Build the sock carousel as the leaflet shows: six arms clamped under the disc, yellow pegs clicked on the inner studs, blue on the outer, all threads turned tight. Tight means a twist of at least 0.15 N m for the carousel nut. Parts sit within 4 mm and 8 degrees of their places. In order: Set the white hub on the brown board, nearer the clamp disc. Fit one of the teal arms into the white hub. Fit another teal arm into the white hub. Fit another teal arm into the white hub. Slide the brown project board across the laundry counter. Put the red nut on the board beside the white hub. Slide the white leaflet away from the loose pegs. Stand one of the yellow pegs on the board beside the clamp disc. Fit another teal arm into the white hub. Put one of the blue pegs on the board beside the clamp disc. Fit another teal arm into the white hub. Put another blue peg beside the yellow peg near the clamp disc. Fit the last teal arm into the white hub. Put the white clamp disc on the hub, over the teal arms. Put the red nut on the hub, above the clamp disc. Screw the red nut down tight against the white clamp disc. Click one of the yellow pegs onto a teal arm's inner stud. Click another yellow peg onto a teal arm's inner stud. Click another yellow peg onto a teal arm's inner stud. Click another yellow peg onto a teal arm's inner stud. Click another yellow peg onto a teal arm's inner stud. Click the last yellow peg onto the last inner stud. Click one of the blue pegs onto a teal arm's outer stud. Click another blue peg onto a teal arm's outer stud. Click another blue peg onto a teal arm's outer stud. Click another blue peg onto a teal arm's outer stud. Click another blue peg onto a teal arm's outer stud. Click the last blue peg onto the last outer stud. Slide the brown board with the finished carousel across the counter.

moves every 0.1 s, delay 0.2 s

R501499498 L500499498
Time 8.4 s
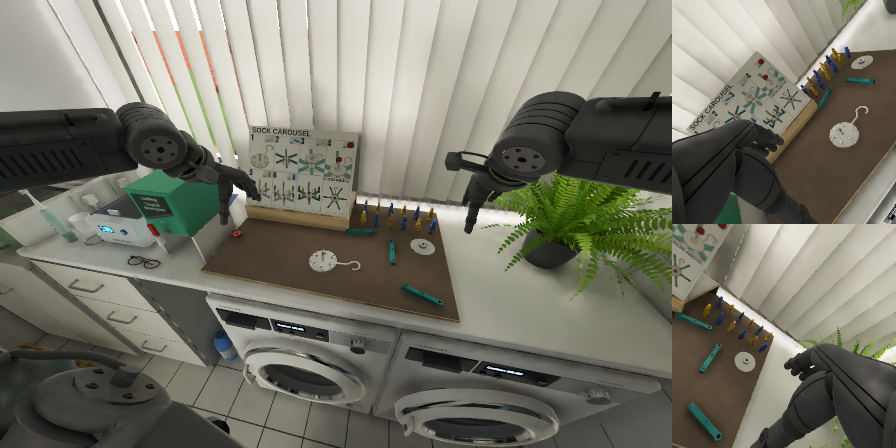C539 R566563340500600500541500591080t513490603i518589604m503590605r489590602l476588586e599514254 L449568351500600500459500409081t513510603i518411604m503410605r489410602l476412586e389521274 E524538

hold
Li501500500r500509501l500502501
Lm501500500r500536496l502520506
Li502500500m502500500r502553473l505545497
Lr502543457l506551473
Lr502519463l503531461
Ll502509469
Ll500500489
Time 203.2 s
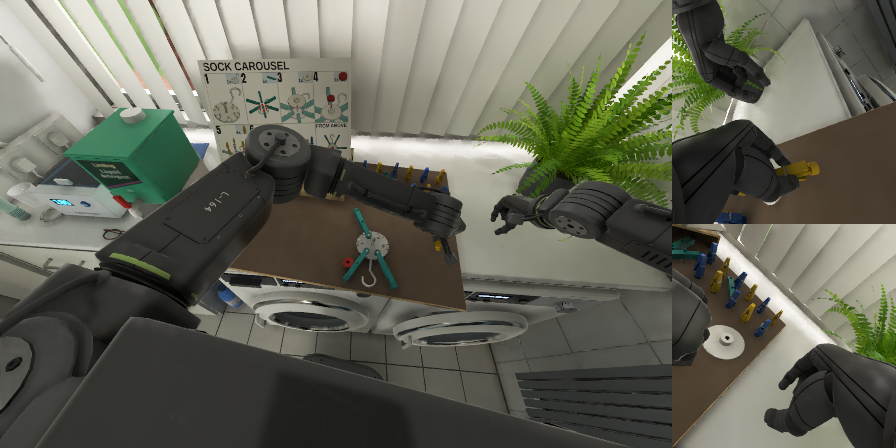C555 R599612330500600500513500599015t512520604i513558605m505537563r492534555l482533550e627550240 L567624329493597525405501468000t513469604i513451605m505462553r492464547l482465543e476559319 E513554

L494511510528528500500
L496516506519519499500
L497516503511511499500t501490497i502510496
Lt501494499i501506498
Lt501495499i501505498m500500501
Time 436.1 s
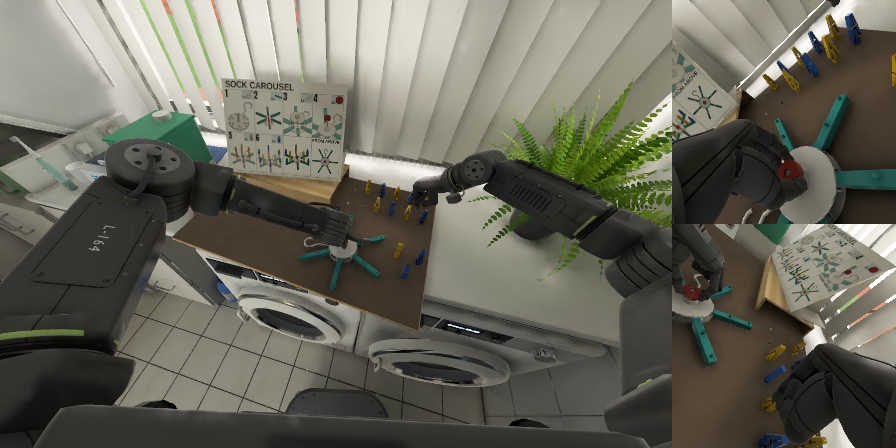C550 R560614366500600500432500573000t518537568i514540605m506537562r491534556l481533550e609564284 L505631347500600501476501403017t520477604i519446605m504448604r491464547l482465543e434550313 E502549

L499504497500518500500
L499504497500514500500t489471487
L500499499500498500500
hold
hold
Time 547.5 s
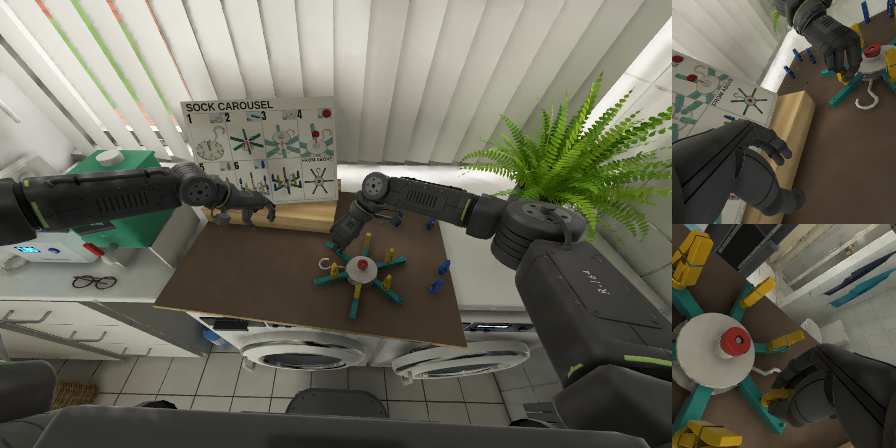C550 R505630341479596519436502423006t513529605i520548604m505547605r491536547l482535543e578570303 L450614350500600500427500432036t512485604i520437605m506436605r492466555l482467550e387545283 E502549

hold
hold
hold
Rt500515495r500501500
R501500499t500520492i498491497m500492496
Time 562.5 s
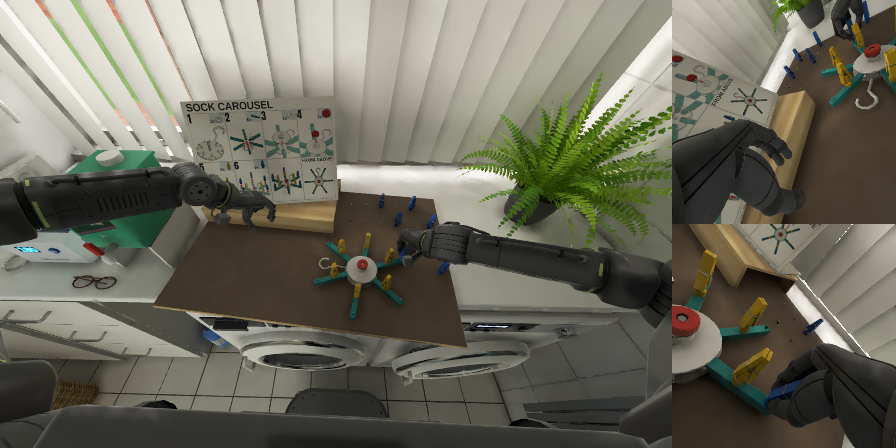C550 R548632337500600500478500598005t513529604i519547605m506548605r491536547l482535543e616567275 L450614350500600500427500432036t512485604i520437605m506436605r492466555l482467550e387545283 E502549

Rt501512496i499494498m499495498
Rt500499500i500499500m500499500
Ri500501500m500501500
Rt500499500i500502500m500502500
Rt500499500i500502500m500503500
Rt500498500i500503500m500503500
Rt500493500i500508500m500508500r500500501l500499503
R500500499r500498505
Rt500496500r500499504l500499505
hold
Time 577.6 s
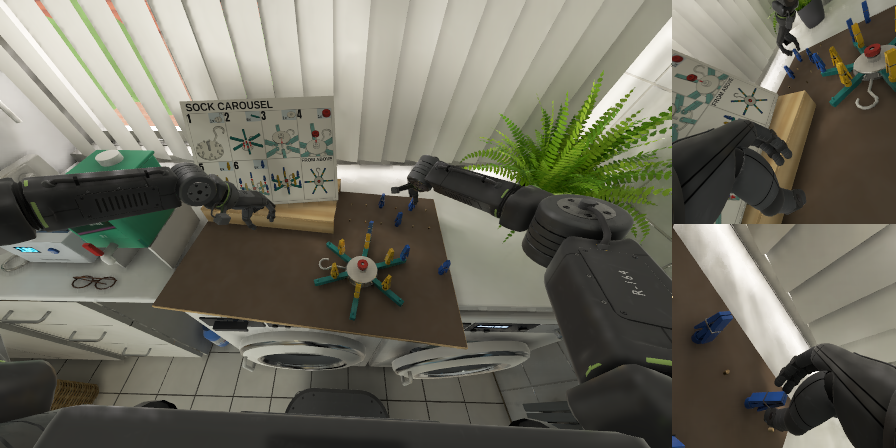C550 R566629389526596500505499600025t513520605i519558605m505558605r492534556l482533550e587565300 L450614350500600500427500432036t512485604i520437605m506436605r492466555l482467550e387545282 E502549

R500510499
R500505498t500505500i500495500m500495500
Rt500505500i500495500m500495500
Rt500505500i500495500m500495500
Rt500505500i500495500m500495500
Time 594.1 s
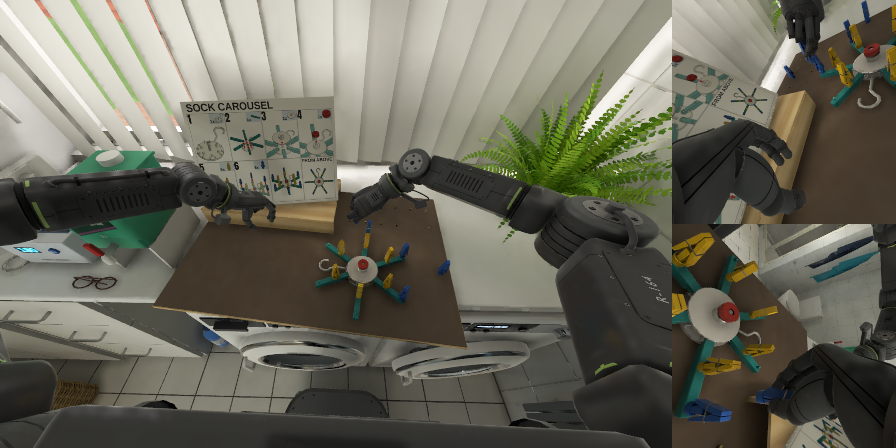C550 R512614355468586539424501436006t513530605i520549605m505549605r492536547l482535543e592564298 L450614350500600500427500432036t512485604i520437605m506436605r492466555l482467550e387545282 E502549

R469532485500494501500
R483525491
R493514495500498501500
Rt500511497i499495499m500495498
hold
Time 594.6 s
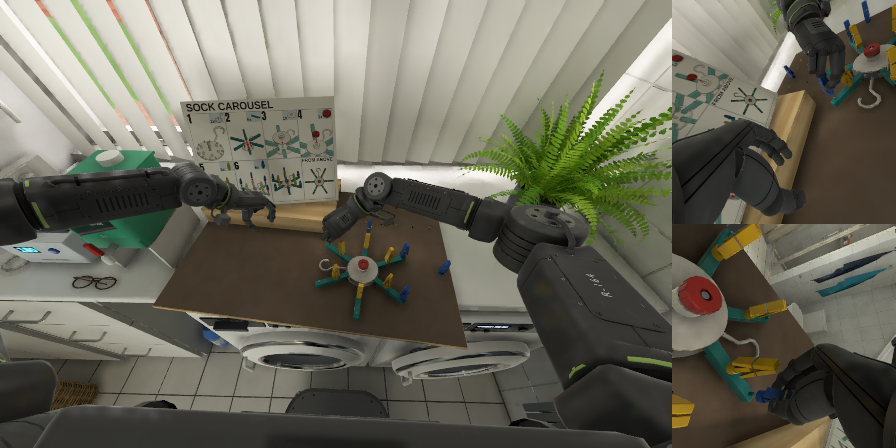C550 R496627348464586535431500428006t513530605i520549605m505549605r491536547l482535543e580571302 L450614350500600500427500432036t512485604i520437605m506436605r492466555l482467550e387545282 E502549

hold
hold
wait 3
R502499498
hold
hold
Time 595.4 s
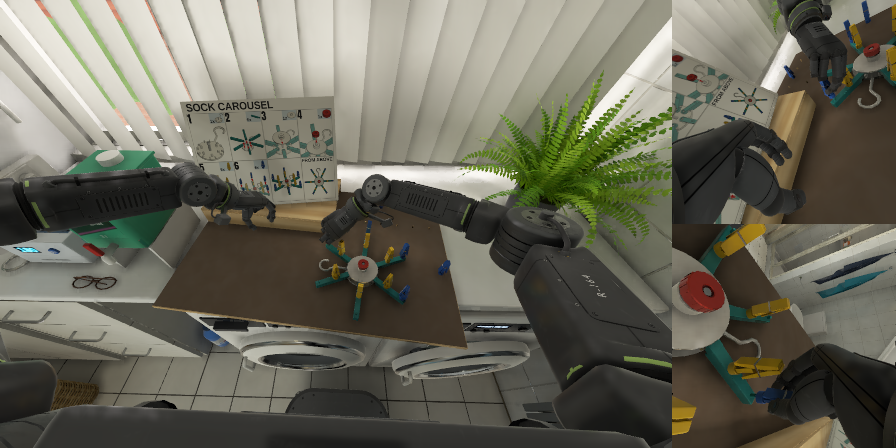C550 R496627348463586535431500427007t513530605i520549606m505549606r491536547l482535543e579572302 L450614350500600500427500432036t512485604i520437605m506436605r492466555l482467550e387545282 E502549

hold
R501500499500500499500
R500500500500497497500
R499501501500495495500
R499503501500495495500e486495506
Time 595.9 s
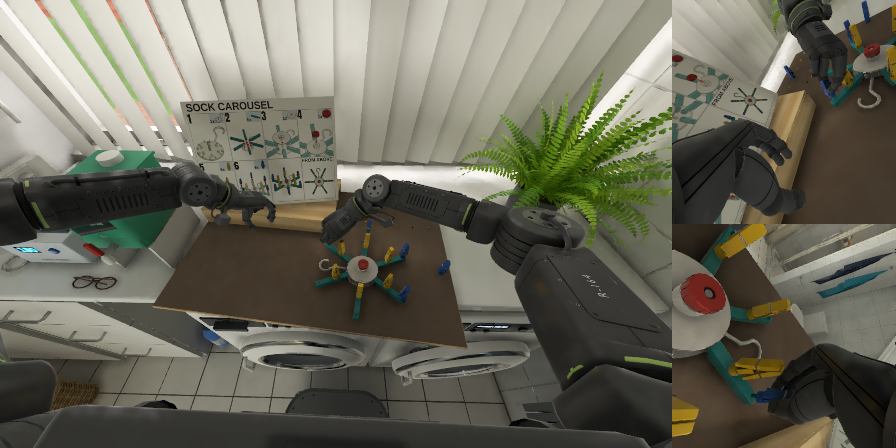C550 R496627348464587535431500427007t513530605i520549606m505549606r491536547l482535543e579572302 L450614350500600500427500432036t512485604i520437605m506436605r492466555l482467550e387545282 E502549

R499505500
R500506499
R501505499
Rt501512496i499494498m500494498
R501504499t502514495i499494497m500493497
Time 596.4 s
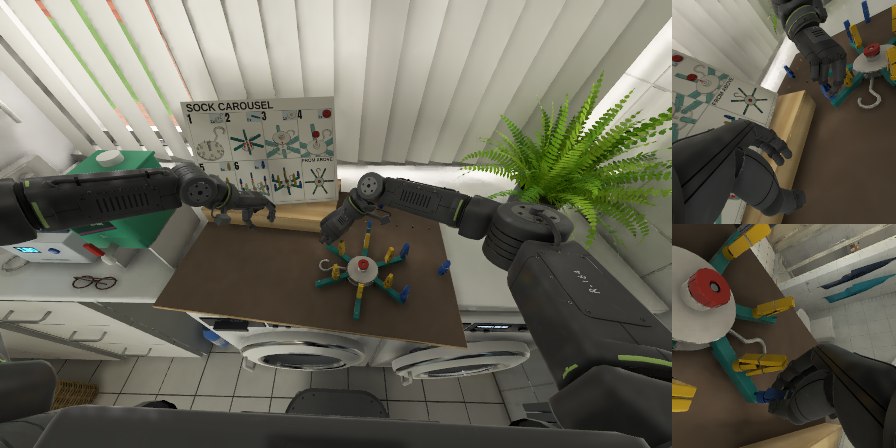C550 R496629348466588533435503424006t512530605i520549606m505549605r491536547l482535543e576571304 L450614350500600500427500432036t512485604i520437605m506436605r492466555l482467550e387545282 E502549

Rt502515494i499493497
Rm499494497
R501499499t503516495i499494498
hold
hold
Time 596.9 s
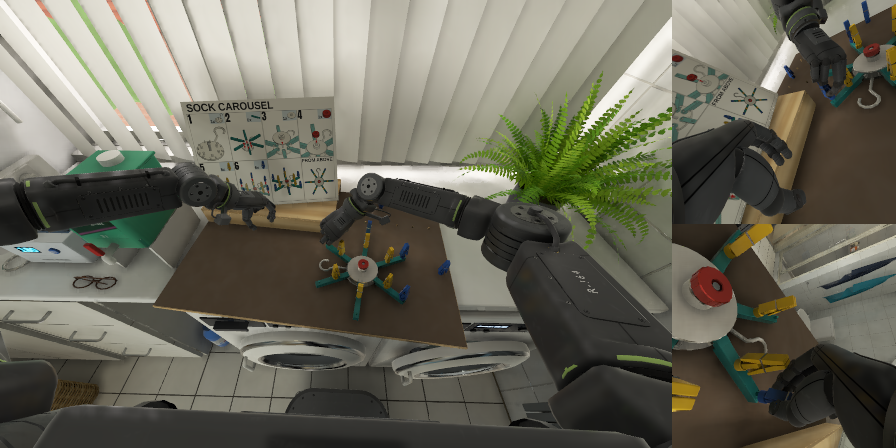C550 R496629349466588533435503424006t512529605i519548605m505548605r491536547l482535543e575571304 L450614350500600500427500432036t512485604i520437605m506436605r492466555l482467550e387545283 E502549

hold
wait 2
Rt502516494
R501502497t503523491i499490496m499490496
R501503497499500500500t503524490
R501505497i498489496m500489495
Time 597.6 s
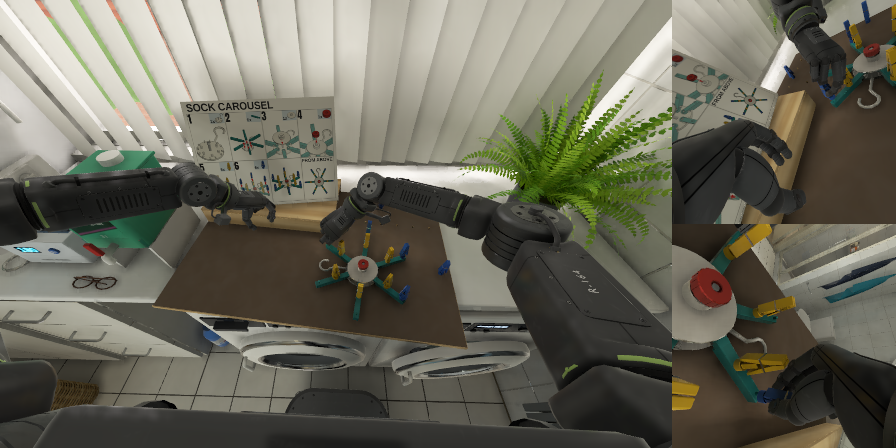C550 R496629348466588533435504424006t512530605i519548605m505548605r491536547l482535543e576571304 L450614350500600500427500432036t512485604i520437605m506436605r492466555l482467550e387545282 E502549

R501507498
R500509498
R501512498t505524490
R501513498t504524489i499491496
R501499500500500500500
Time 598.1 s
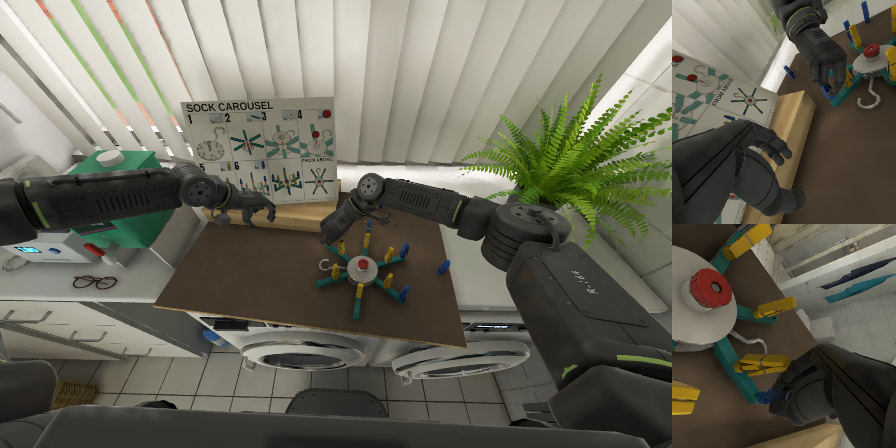C550 R496630349466588532435503424005t511530605i519547605m506548605r491536546l482535543e575572304 L450614350500600500427500432036t512485604i520437605m506436605r492466555l482467550e387545283 E502549

R501499500
hold
hold
Rt502523491i498490496
hold
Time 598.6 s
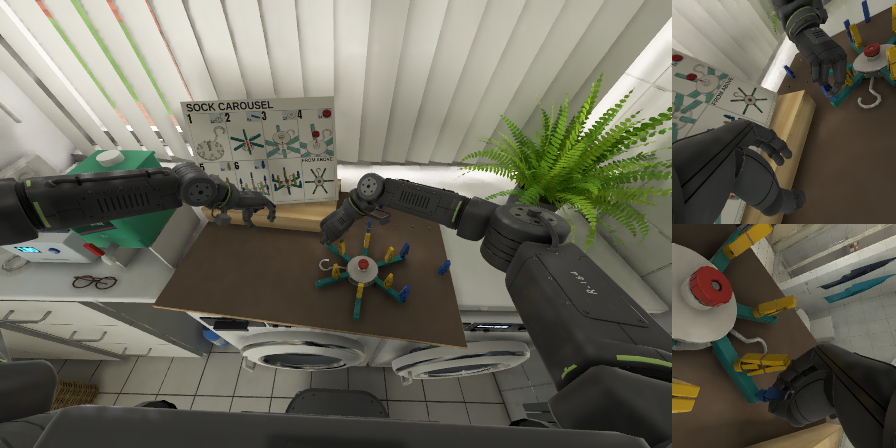C550 R496629348466588532435503424005t513530604i519548605m507548605r492536546l482535543e575572303 L450615350500600500427500432036t512485604i520437605m506436605r492466555l482467550e387545282 E502549

R501497499t501520493i499491497m498491496
R501493499t500517494i500493497m498492496
R501491499
hold
hold
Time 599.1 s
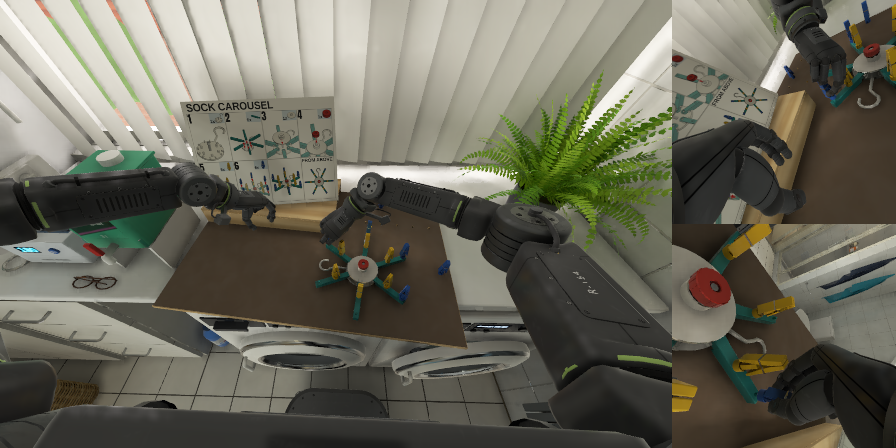C550 R496629348466588532435503424006t513530605i519548605m506548605r492536547l482535543e576572304 L450614350500600500427500432036t512485604i520437605m506436605r492466555l482467550e387545282 E502549

hold
hold
hold
R501500498502502500500
R501501497505505501500
R501503497507506501500
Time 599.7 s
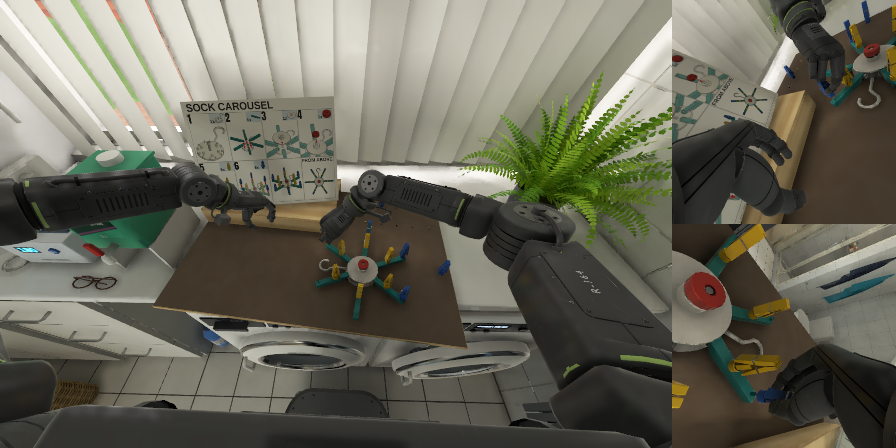C550 R496627348466588532435503424006t512530605i520548605m506548605r492536547l482535543e576571304 L450614350500600500427500432036t512485604i520437605m506436605r492466555l482467550e387545282 E502549

R501504497
R501506498503502501500
R501506499
R501507499
R501505499
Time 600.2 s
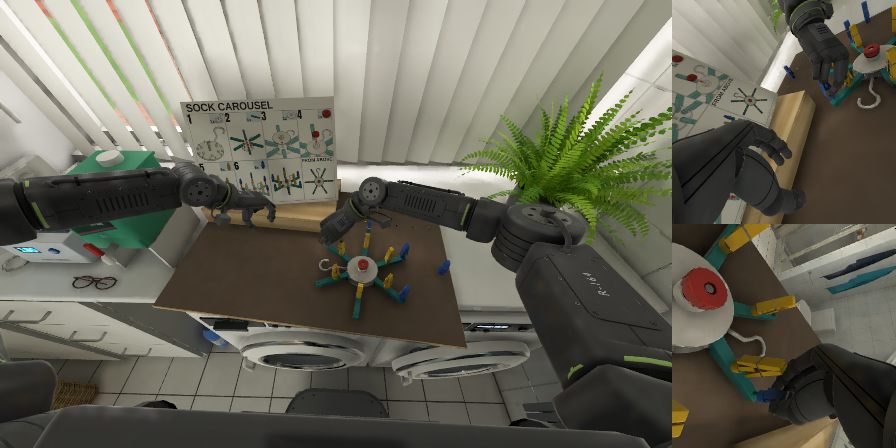C550 R496629348468586540431507428006t512530605i520548605m506548605r492536547l482535543e579571302 L450614350500600500427500432036t512485604i520437605m506436605r492466555l482467550e387545282 E502549

R501505498t501519493i498492498m499491496
R501499499t502522491i498491497m499490495
Rm499489495
hold
hold
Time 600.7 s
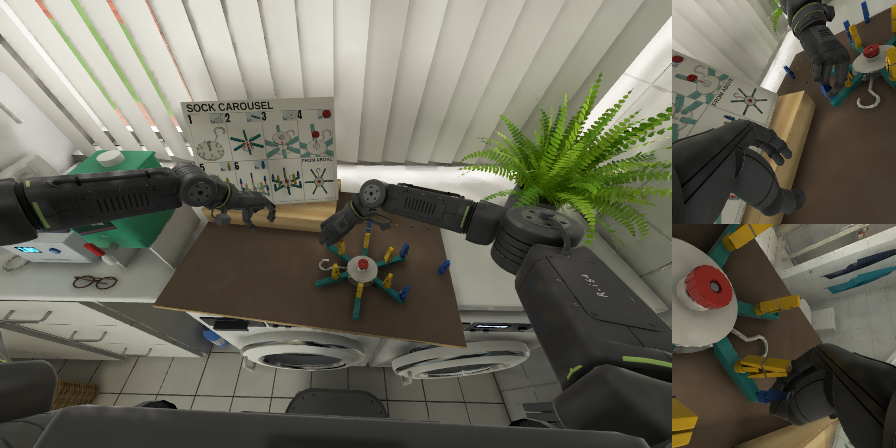C550 R496629348467585541431507428005t511530605i519547605m505548605r491536546l482535543e579572303 L450614350500600500427500432036t512485604i520437605m506436605r492466555l482467550e387545283 E502549

hold
hold
Rt502520492m500490495
R500501499t503523490i499490496m500488494
R500503498t503524490
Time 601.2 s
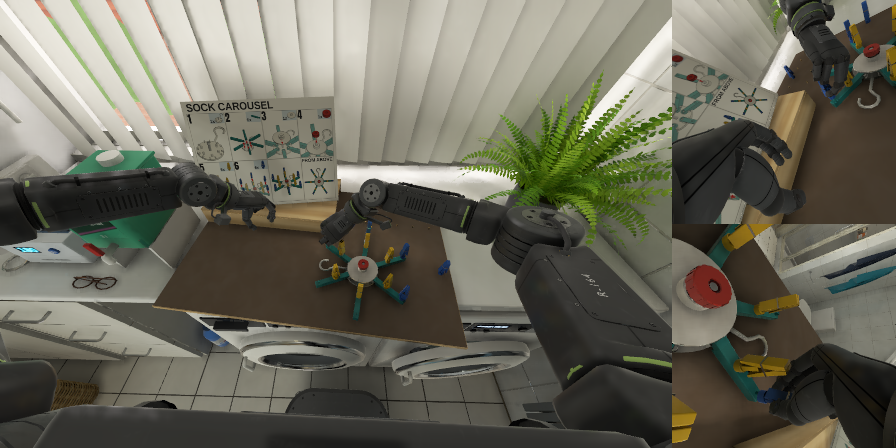C550 R496629348467585540431507428005t511530605i519547605m505548605r492536547l482535543e579572302 L450614350500600500427500432036t512485604i520437605m506436605r492466555l482467550e387545282 E502549

R501505498t503525489i498489495
R501507498t504528486i497488494m498487493
R501510499t505533483i497487494m497485492
R501512499
R502514499t506534482m496487493
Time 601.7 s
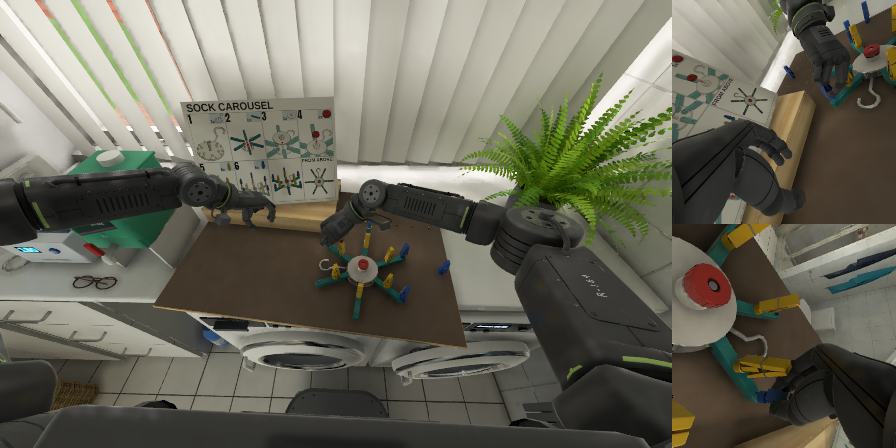C550 R496630348467585541431507428005t511529605i519546604m508548604r491536546l482535543e579572302 L450614350500600500427500432036t512485604i520437605m506436605r492466555l482467550e387545283 E502549

hold
R500500501500500500500
R500500501
hold
hold
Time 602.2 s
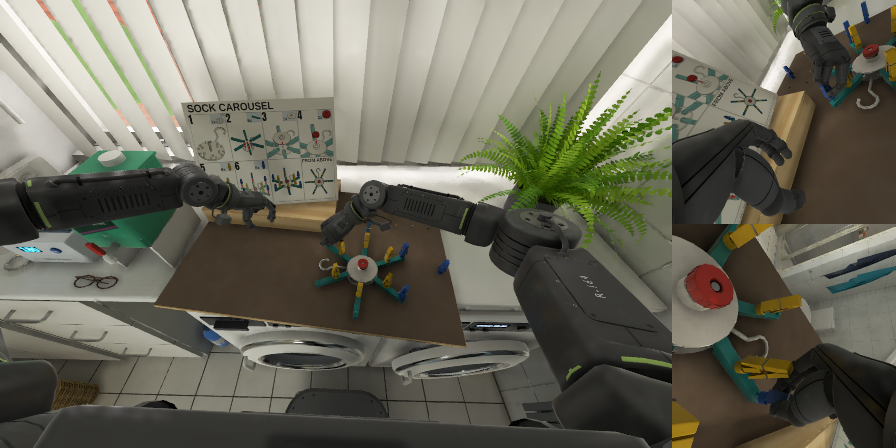C549 R496630349467585541430507428004t510529605i518545604m507547604r491536545l482535543e579573303 L450614351500600500427500432036t512485604i520437605m506436605r492466555l482467550e387545284 E502549

hold
Rt505532483m497485492
R501500499
R501496499
R500494499
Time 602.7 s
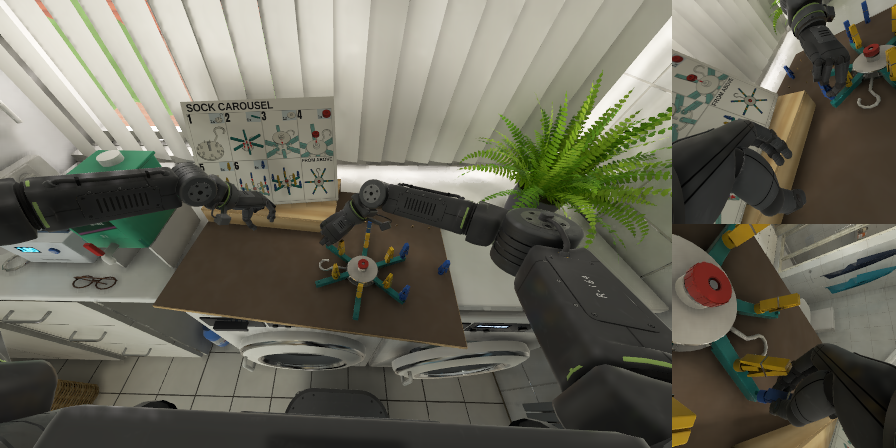C550 R496629348467585541430507428004t511530605i518546604m506548604r491536546l482535543e579573302 L450614350500600500427500432036t512485604i520437605m506436605r492466555l482467550e387545283 E502549

Rt503529486
Rt501522491i499488495m503489495
Rt501518492i498484493m502495497
Rm502495498
Rt500519492
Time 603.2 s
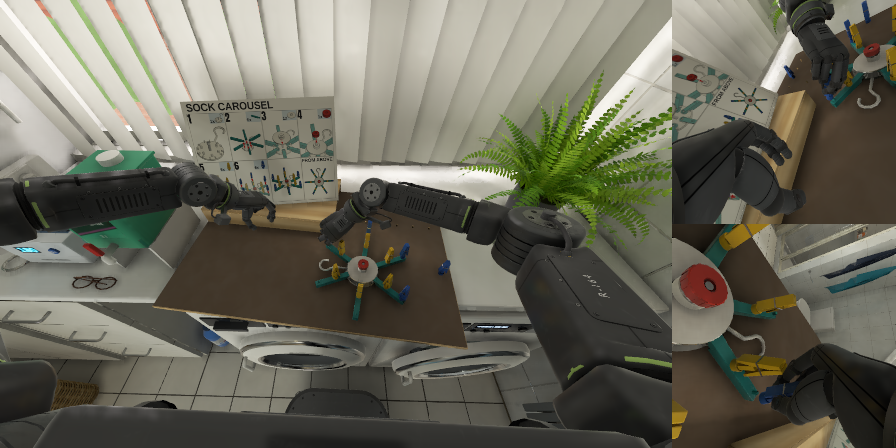C550 R496628348467585541430507429000t512534603i520549605m503543603r492536546l482535543e580572302 L450614350500600500427500432036t512485604i520437605m506436605r492466555l482467550e387545282 E502549

R501499499499501500500
R501499501492507498500t500520490i496484492m499493496
R501498503483514495500t500521490
R500498504475520494500
R500498505473522495500t502522490m500492496e480494508
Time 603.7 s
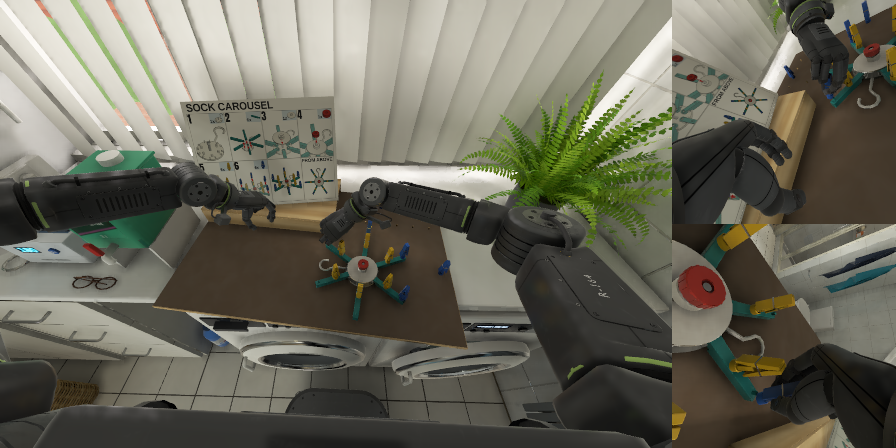C550 R496628348468586540429506430000t512533604i520548605m505545604r492536547l482535543e579572302 L450614350500600500427500432036t512485604i520437605m506436605r492466555l482467550e387545282 E502549

R500498504479517497500t502523489i498484492m500491495
hold
hold
hold
Rt501518493i500485494m501494497
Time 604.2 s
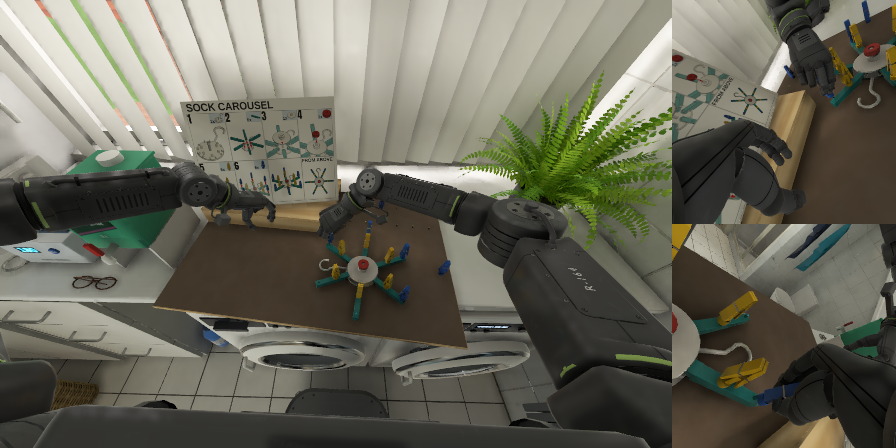C550 R496628350481596518414492449000t510533604i517548605m504544604r492536547l482535543e573570304 L450614350500600500427500432036t512485604i520437605m506436605r492466555l482467550e387545282 E502549

hold
R501500498t500518492
R501501498m500495497
R501503497
R501504498
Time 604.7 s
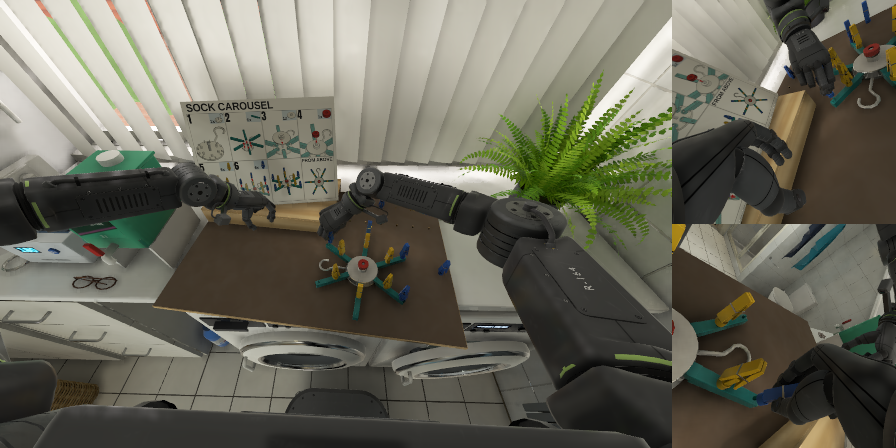C550 R496628350481597517414491450001t511533604i518548605m505544604r492536547l482535543e573570305 L450614350500600500427500432036t512485604i520437605m506436605r492466555l482467550e387545282 E502549

R501505498
R501506498
R501506498t500520491i498485493m500494497
R501506499500500499500t501523490i498483492m500493497
R501499499500500500500t502527487i499484492m499491496
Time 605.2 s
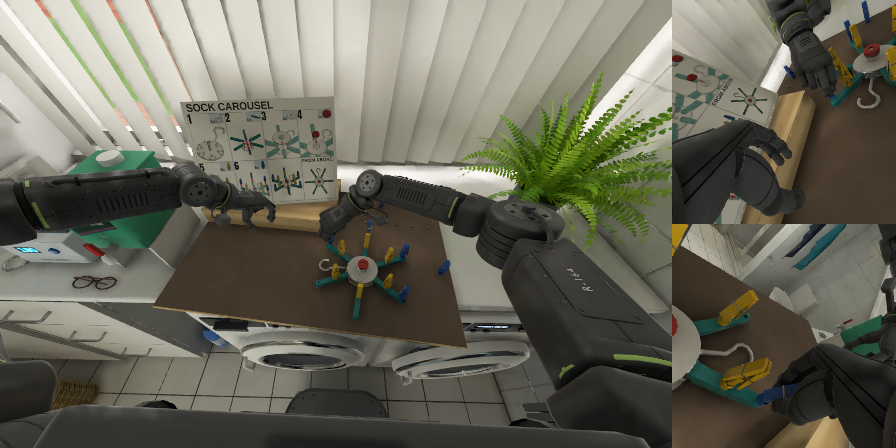C550 R496629349481597517414491450001t510533604i518547605m505545603r492536547l482535543e573571304 L450614350500600500427500432036t512485604i520437605m506436605r492466555l482467550e387545282 E502549

Rt502528486i499482491
R502499499500500500500t503526487i495483491m499490495
Rt506523488m500486491
Rt510523489m500484490
hold
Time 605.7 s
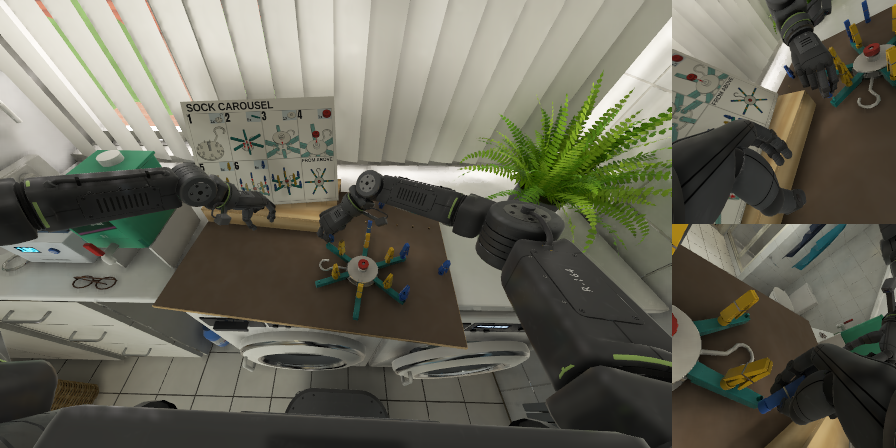C550 R496630349481597517414491450000t504536602i519544603m503546605r492536547l482535543e573571304 L450614350500600500427500432036t512485604i520437605m506436605r492466555l482467550e387545282 E502549

R501499499t511518493i498489494m500489494l500500499
R501501499501499499500t511512497i499492496m499493497
R501503499t512511497i499493497m498493497
R501505499t513512497i500494497m498491496
R501506499500500500500i498492496m499490495
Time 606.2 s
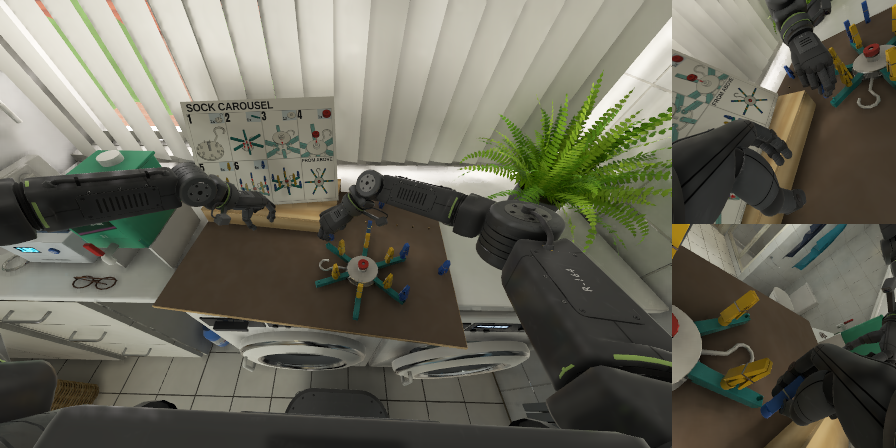C550 R496630349481597517414492450000t503535602i518543603m507547605r492536547l481535542e573571304 L450614350500600500427500432036t512485604i520437605m506436605r492466555l482467550e387545282 E502549

R501507499t510512496
R501507499m499492496
R501506498i498491496
Rt510516495i498491496m499492496
Rt511518493i498490495m499491495
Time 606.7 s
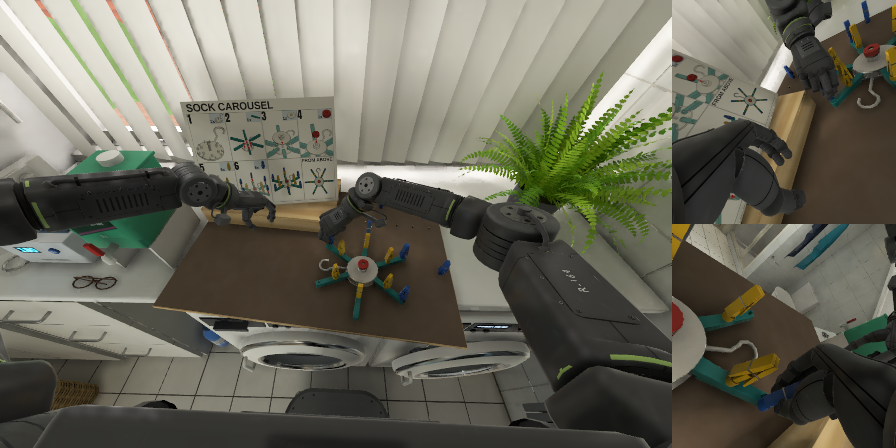C550 R496632350481597517414492449000t507532604i519544604m506546605r492536547l481535542e572572304 L450614350500600500427500432036t512485604i520437605m506436605r492466555l482467550e387545282 E502549

Rt512520492i498489495m499490494
hold
hold
R501501499
R501497499
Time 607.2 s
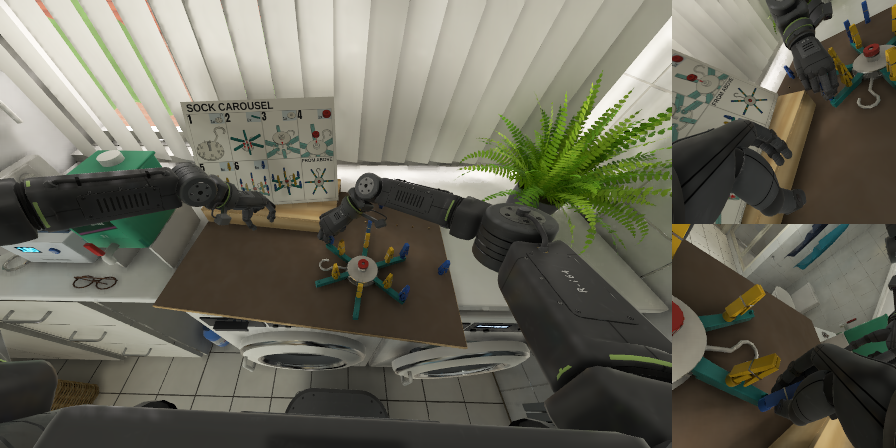C550 R496632350481597517414492449000t506533604i519544604m505545604r492536547l481535542e572572305 L450614350500600500427500432036t512485604i520437605m506436605r492466555l482467550e387545283 E502549

R501493499
R501491498t513520493
R501491498t512517494i499491496m500492496
Rt510515495i499492497m500494497
Rt509515495i498491496
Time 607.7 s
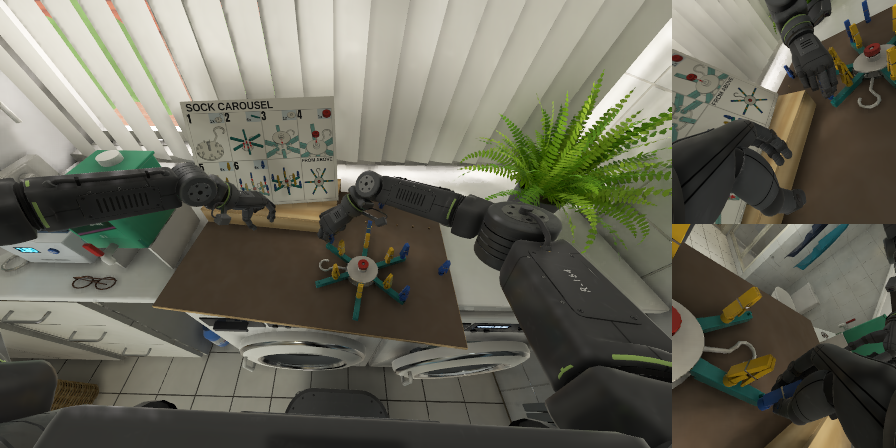C550 R496630349481597517414493449000t508532604i519545604m505545604r492536547l481535542e573572304 L450614350500600500427500432036t512485604i520437605m506436605r492466555l482467550e387545282 E502549

Rm499495497
Rt507515495i497489495
hold
R500499498499502500500
R499497498498505501500
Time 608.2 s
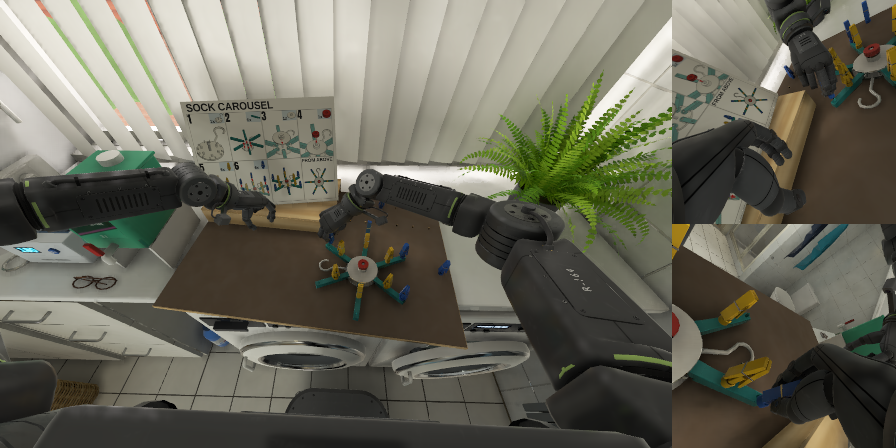C550 R496629349481597517414492449001t511531605i519547605m506545604r492536547l481535542e573571304 L450614350500600500427500432036t512485604i520437605m506436605r492466555l482467550e387545282 E502549

R499497498495509502500
R498497498493514503500
R498499498493514503500
Rt505515494i499489495m500496498e502499500
hold
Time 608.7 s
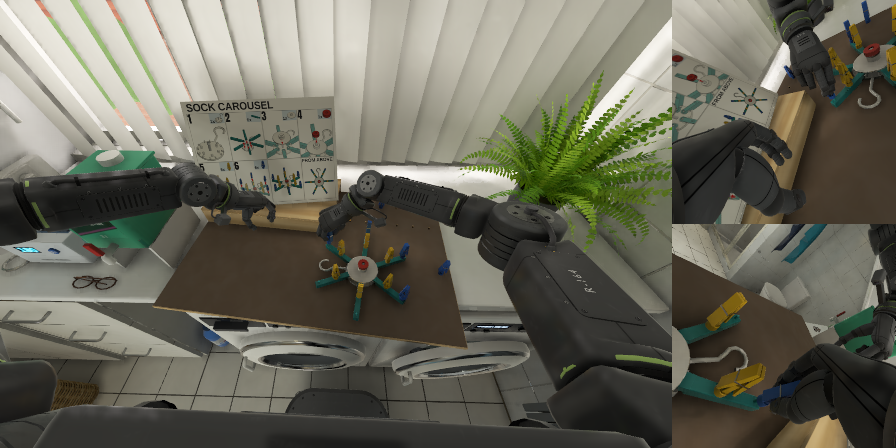C550 R495628349481597514409488460002t511531605i518547605m505544604r492536547l481535542e574571304 L450614350500600500427500432036t512485604i520437605m506436605r492466555l482467550e387545282 E502549

hold
hold
R501499499
hold
R502500499t504515495m499497498
hold
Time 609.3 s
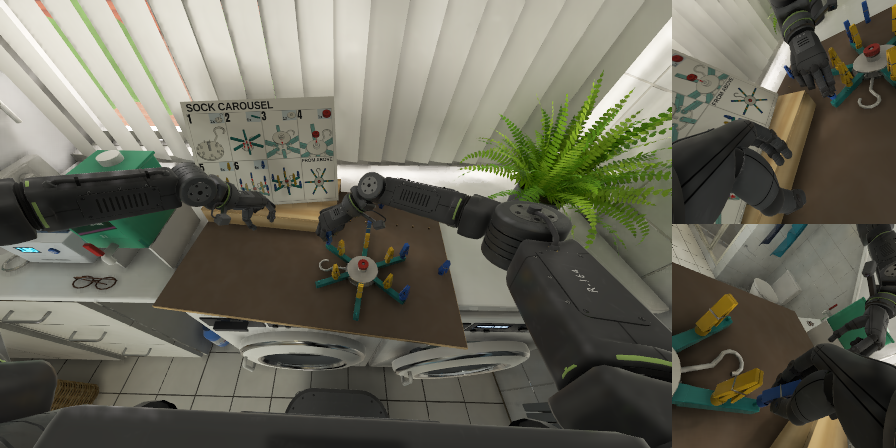C550 R495629349481597512407486465001t511531604i520546605m506544604r492536547l481535542e575571304 L450614350500600500427500432036t512485604i520437605m506436605r492466555l482467550e387545282 E502549

R502501499
hold
R501502499m500495498
R501503499
R501504499
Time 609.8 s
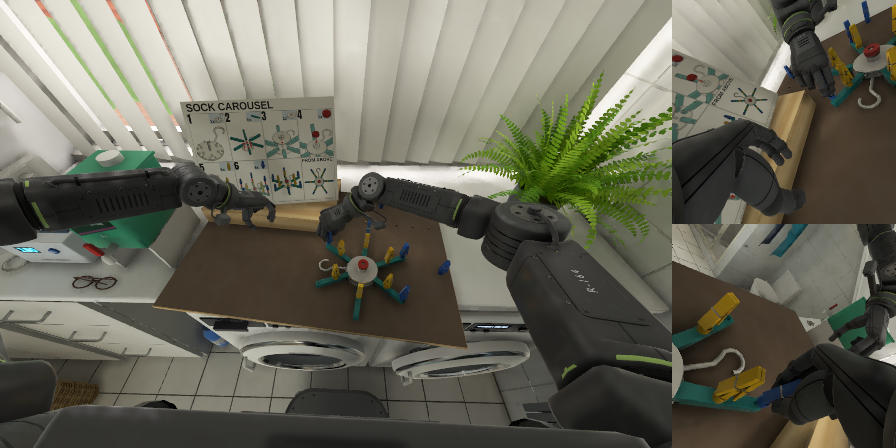C550 R495629349481597512407486465001t510532604i520546605m505545604r492536547l481535542e575571304 L450614350500600500427500432036t512485604i520437605m506436605r492466555l482467550e387545282 E502549

R501504499
R501504499t506515495i498489495
Rt506517494i497488495m499494497
Rt507519493i497487494m499493497
R501499499t507520492i497486494m499493496
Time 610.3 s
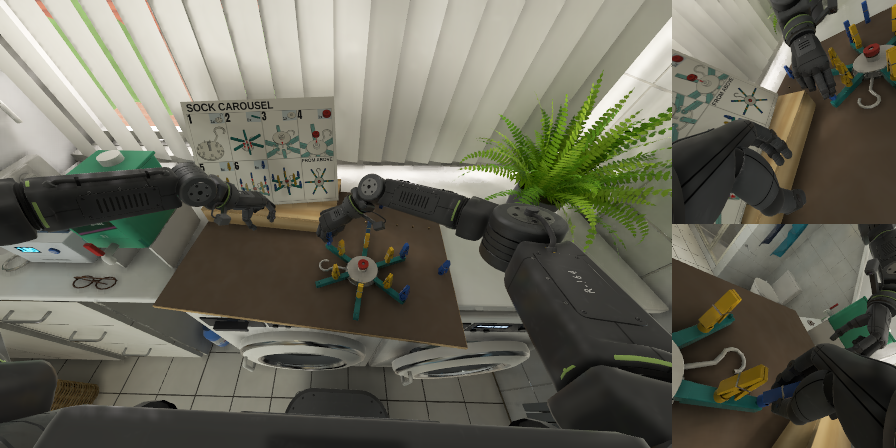C550 R495630349481597512407486465001t510532604i520546604m506545604r492536547l481535542e575572304 L450614350500600500427500432036t512485604i520437605m506436605r492466555l482467550e387545282 E502549

Ri498486494
Ri499488495
hold
hold
R501500498t505520492i498485493
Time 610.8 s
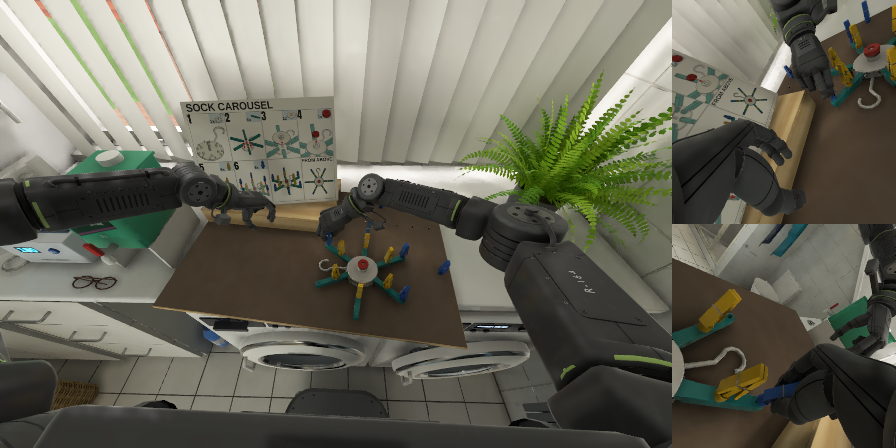C550 R495630349481597512407486465001t511532604i518547605m505544604r492536547l481535542e575572304 L450614350500600500427500432036t512485604i520437605m506436605r492466555l482467550e387545282 E502549

Rt505519493i498485493m499494497
R501502498t504514495i501491496m500497498
R501503498t503517494
R501505498t503519493i500487494m500496498
R501507499t504520492i497485493m499494497
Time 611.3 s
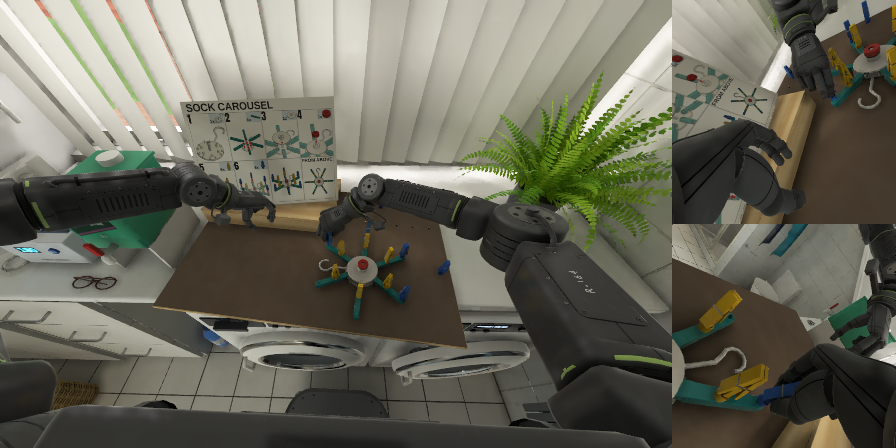C550 R495630349481597512407486465001t511531605i519547605m505544604r492536547l481535542e575572304 L450614350500600500427500432036t512485604i520437605m506436605r492466555l482467550e387545282 E502549

R501508499i496485493m499492496
R502508499t507518493
R502507499i500488495
hold
hold
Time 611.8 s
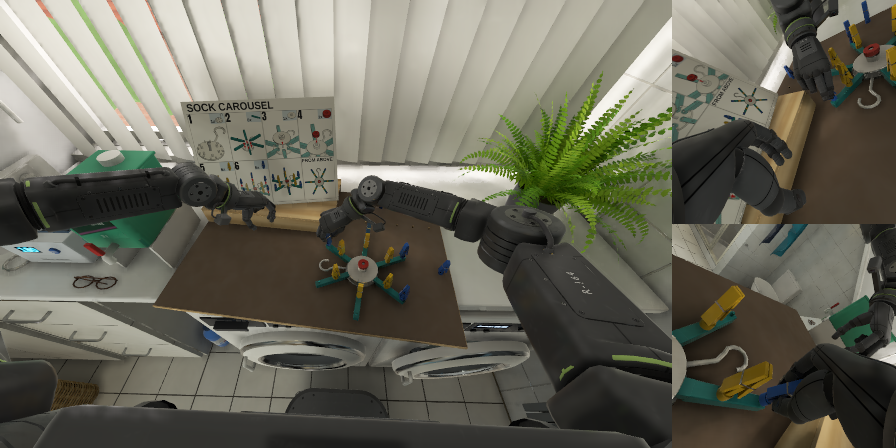C550 R495631350481597512407486465000t510533604i516547604m505545604r492536547l481535542e574573304 L450614350500600500427500432036t512485604i520437605m506436605r492466555l482467550e387545283 E502549

Rt504518493i499486494
hold
Ri497485493
Ri496485492
R502502499500501500500t506517494i496486494m499493497
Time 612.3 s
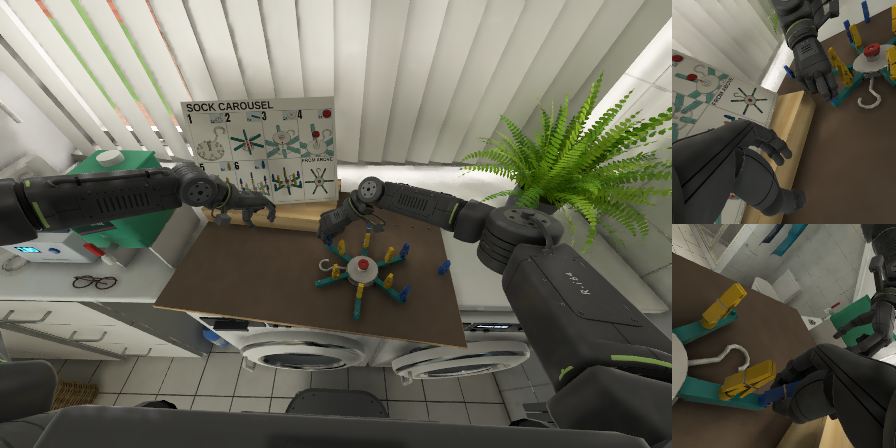C550 R495632349481597512407486465000t509533604i521546604m505544604r492536547l481535542e574573304 L450614350500600500427500432036t512485604i520437605m506436605r492466555l482467550e387545283 E502549

R502501499502506501500t506516494i498490495m499494497
R502501498505514502500t506515494
R503500497506515502500t505514495i497489495m500494497
Rt506514495i498490496
Ri498490496
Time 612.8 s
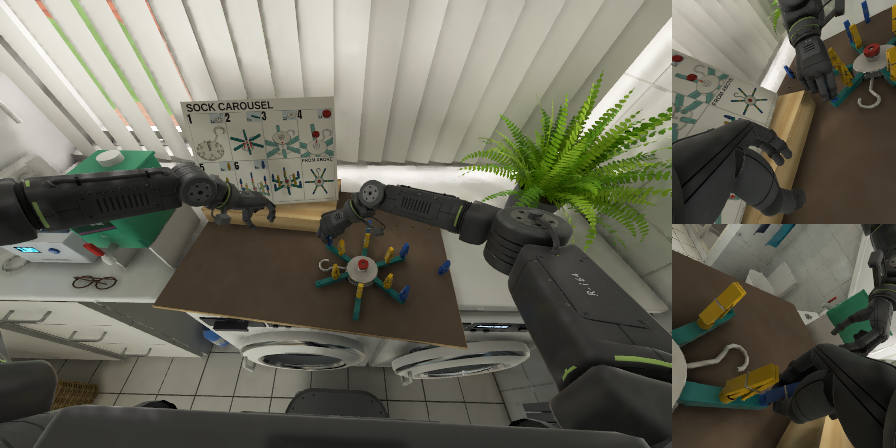C550 R495632349481597516405486473000t509533604i519545604m504544604r492536547l481535542e577573303 L450614350500600500427500432036t512485604i520437605m506436605r492466555l482467550e387545283 E502549

Rt506513496
Ri498488495m500495498
hold
Rt503508498i499492497m500497499 L501496498
Rt500502499i500498499m500499499 L501488499
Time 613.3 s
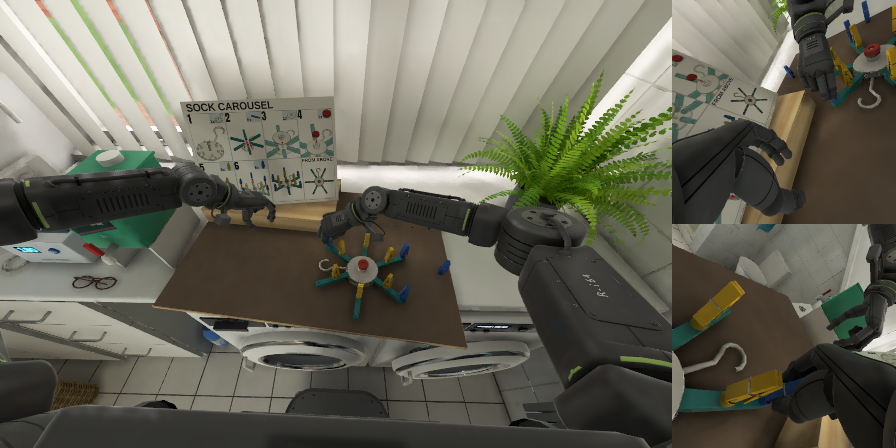C550 R496632349481596520403485479000t510533604i519547605m505544604r492536547l481535542e580572302 L450614350500600500427500432036t512485604i520437605m506436605r492466555l482467550e387545282 E502549

Rt500499500i500501500m500501500 L501481499
Rt500499500i499501500m500502500 L501484499
Rt500498500i499502500m500502500
Rt500498500i499502500m500503500
R500497499t501493500i500507500m500508501r500500501l500500501
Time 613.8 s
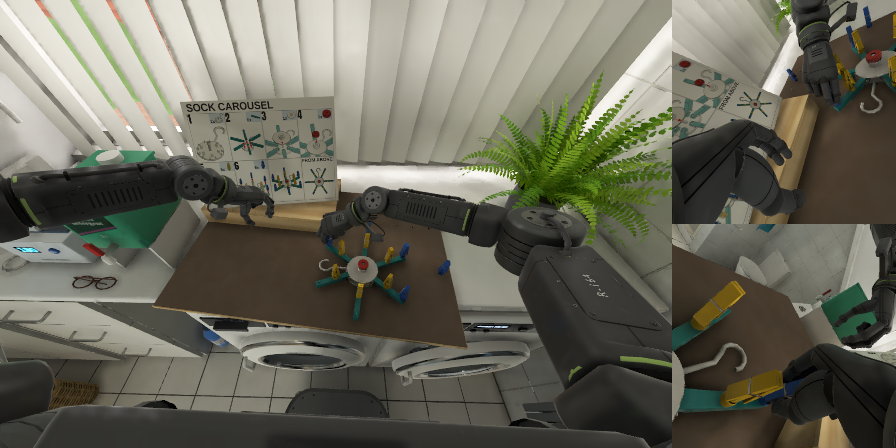C550 R496632349481596520403486479003t510531605i519549605m505546604r492536547l481535542e580572302 L450610350500600500427500432036t512485604i520437605m506436605r492466555l482467550e386544281 E502549

R500486499t502488500i500514500m500516501r500498505l500499503
R500475499t502486500i501517499m500518500r500499504l501498505
R501468498t502490500i501508500m500510500r500499506l501499503e505480503
R501464498i501501500r500499504l501498503e505478503
R501459499m500499501r500499504l501499502e505476503
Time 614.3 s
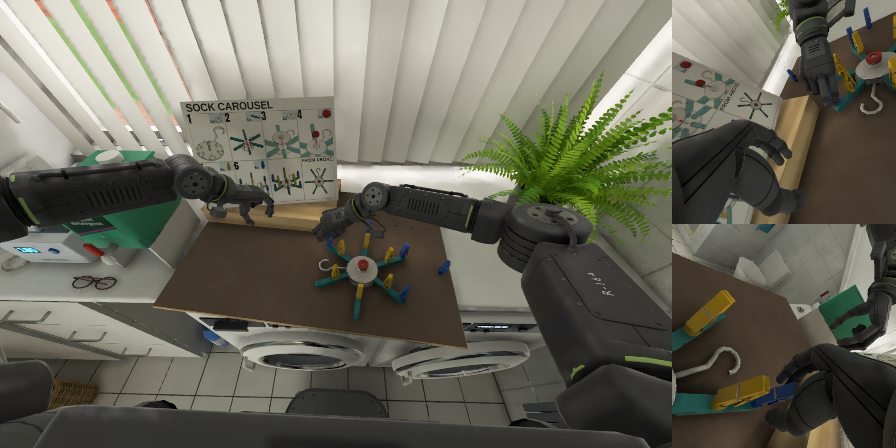C550 R495628349481596520403486479033t511518605i519565605m505563605r492535551l482534546e581570302 L450609350500600500427500432036t512485604i520437605m506436605r492466555l482467550e386544281 E502549

R501460499r500500502l500499502e503478503
R501471499r500500501
R501484498l500500501
hold
hold
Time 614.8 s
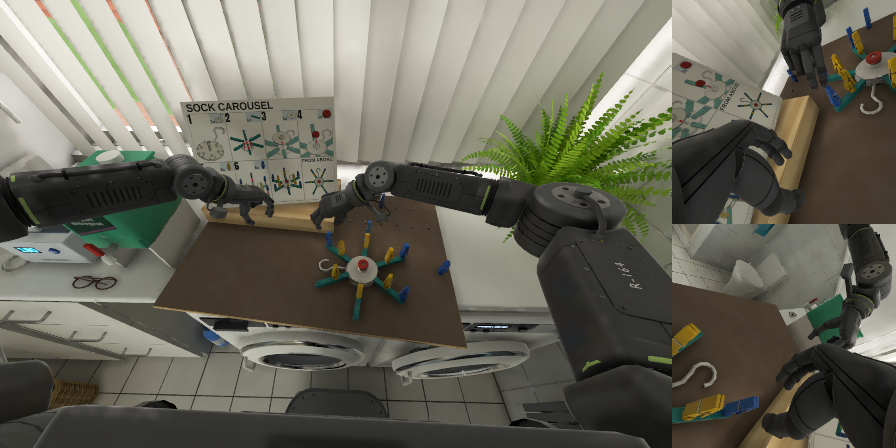C550 R495614349481596520403486479036t512515605i520564605m505564606r492534555l482532549e583561303 L450610350500600500427500432036t512485604i520437605m506436605r492466555l482467550e386544281 E502549

Rl500501501
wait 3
L502498498
hold
hold
L502499499
hold
